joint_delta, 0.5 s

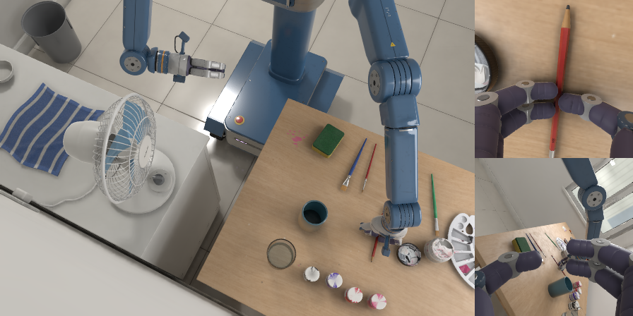R joints 133 -2 102 70 -93 -118, 455 2 295, -35 92 -15, 48 32 82, 24, tips 0 -21 129, 12 20 130, -12 20 131. L joints 94 33 37 -6 -53 68, 604 568 -2, 2 7 -100, 14 -99 -6, 1, tips 0 13 128, 12 -5 130, -12 -6 130. Torso joints 687. Camera 967 324 1196, -31 -19 -93, -44 90 -3

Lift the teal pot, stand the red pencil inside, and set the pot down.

R500499500501500500501t500500500i500500500m500500500 L637523612405491543499t500496500i500504499m500503500
